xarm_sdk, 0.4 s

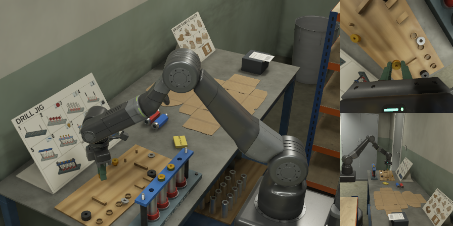R 652 157 84, 0 0 -100, -77 64 0, 25. Base. Camera -183 1198 1147, 41 -75 -53, -88 -48 0
arm.set_servo_cartesian([651.6, 156.9, 83.6, -179.8, 0.0, -130.0])
arm.set_gripper_position(191)
base.move(0.0, 0.0, 0.0)

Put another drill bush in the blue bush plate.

arm.set_servo_cartesian([538.2, 178.5, 137.5, -180.0, -0.2, -130.0])
arm.set_gripper_position(90)
base.move(0.0, -0.2, 0.0)
